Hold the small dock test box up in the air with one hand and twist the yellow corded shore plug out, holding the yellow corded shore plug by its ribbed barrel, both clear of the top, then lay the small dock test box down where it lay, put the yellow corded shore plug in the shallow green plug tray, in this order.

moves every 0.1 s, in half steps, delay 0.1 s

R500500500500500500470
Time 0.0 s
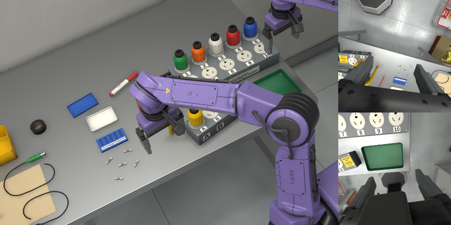C553 R542786514500600500586500551094e603718458 L453771427500600500414500449094e528709391

R498498499501496503500 L502504501499496497500
R495498497502490508500 L502512504498490492500
R489496495505484513500 L503522509497480483500
R486496493505480518500 L505530513495474475500
R484494492506478519500 L506534516493468471500
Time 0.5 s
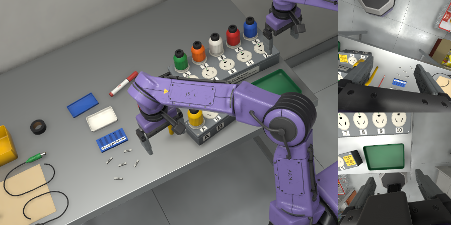C553 R541785514496600501583503555093e605717457 L453773427504600499417503445094e526709392

R486494493506476519500 L506536516494466469500
R486494493506476519500 L506536519494464469500
R486496493504476519500 L506536519494466469500
R484494492504476519500 L506536519494466469500
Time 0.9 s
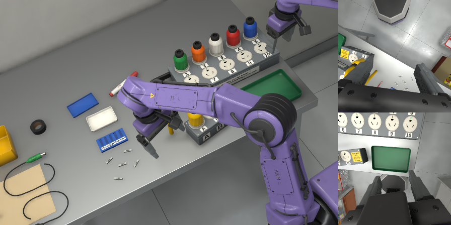C553 R539785513485599503575509566064e609715457 L454779430521598498430514430094e516711394

R484494492505476521500 L506536519494466469500
R485494490505476521500 L507536522494464469500
R487494491506476519500 L507536522494464469500
R487492491506476519500 L507536522494464469500e445528506
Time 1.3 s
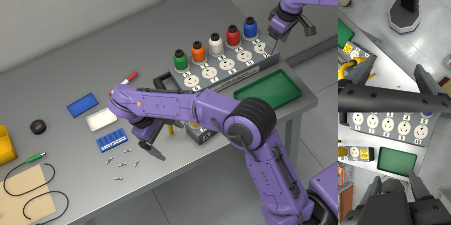C553 R536784511474596503563515576064e615714458 L455785433539592501449522417094e506714395

R485494490506476519500 L506536523494466469500
R485494490504476519500 L506536523494466469500
R485494490504476519500 L505536525494466469500
R487494491504476519500 L505536525494464469500
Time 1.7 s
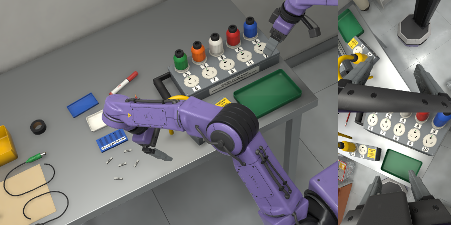C553 R534783510463593502550518585064e620713460 L456791437554584507471526408094e497719395

R487494491505476521500 L505534525494464469500
R487492491505478521500 L505534528494464469500
R486492488506478519500 L504534527494464469500
R486492488506476519500 L502534528494464469500
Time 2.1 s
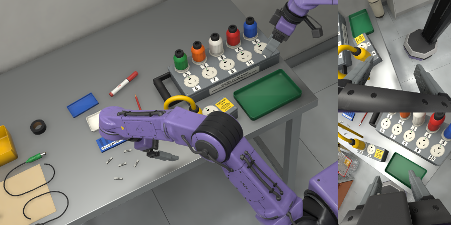C553 R531782508452588499536521591064e626715463 L457797442566574516496525403094e488724394

R486494488506476519500 L502534528494464469500e462534498
R486494488504476519500 L502536528494464469500e467534499
R488494489504476519500 L504536529494464469500e468534500
R488492489505476521500 L503536531494464469500e468534497
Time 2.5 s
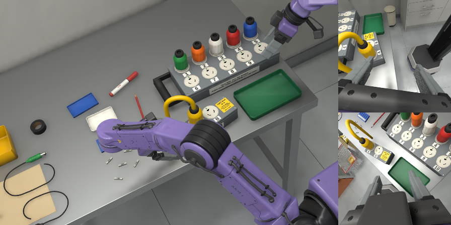C553 R529780506443582495521520596064e631717467 L457803446573562528520519404094e482730394

R488492489505476521500 L501534530494464469500e470534499
R488492489506478519500 L500534529494466469500
R488494489505478518500 L499534530496466471500
R491494492503484514500 L500532529496468473500
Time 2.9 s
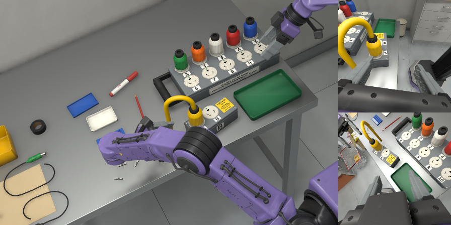C553 R527779504436576489505519598064e635721472 L458809452576550541542510410094e477736394

R495496497502490508500 L500528524496472478500
L500518517497480483500
hold
R501500498
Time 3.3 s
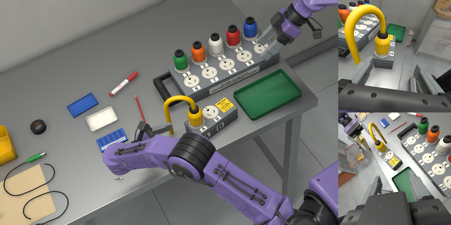C553 R525779503432572485496517598064e637724474 L458814456575540552557501418094e473740393

hold
hold
L502502504
L511512520
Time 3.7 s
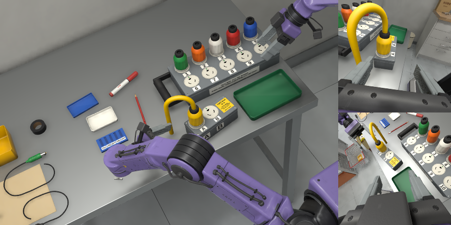C553 R526779503432572485496517598064e637724474 L458814456575539554558500419094e473740393

L522524539
L533534559
L540542569e517532546
L544544566e521532548
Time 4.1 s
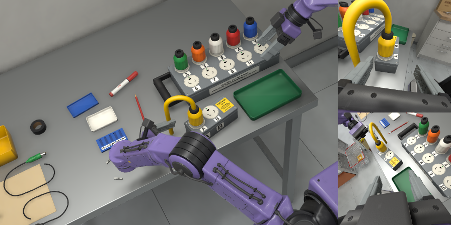C553 R526779503432572485496517598064e637724474 L461818463575539553558500419094e474743396

L546544560
L544542549
L545542540
L543542537
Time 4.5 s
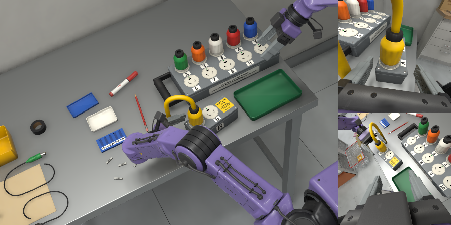C553 R526779503432572485496517598064e637724474 L469825473575539553558500418094e477748403

L542540534
L539536531
L535530526
L524522519
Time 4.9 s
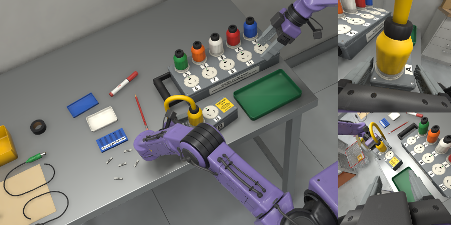C553 R526779503432572485496517598064e637724474 L476832478575539553558500419094e479752407

L515512510
Le507502507
hold
hold
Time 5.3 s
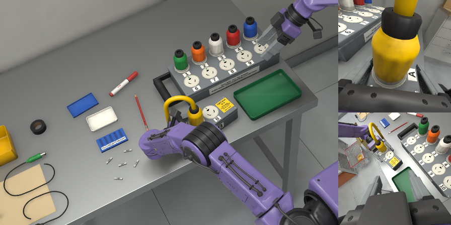C553 R526779503432572485496517598064e637724474 L478834480575539554558500419094e480754409

L500500500500500500460
L500500500500500500460
L500500500500500500460
L500500500500500500490
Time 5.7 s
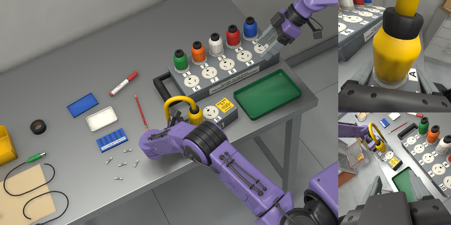C553 R526779503432572485496517598064e637724474 L478834480575539554558500419080e481754410

L500500500500500500490
L500500500500500500490
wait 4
R492498494501494506500 L501478498
R486494488503488509500 L502454497
R477490480503480517500 L511422498500504500500
R475484473505474521500 L523402494500510500500e521436487
R471482468508470524500 L541402497501522498500e526444491
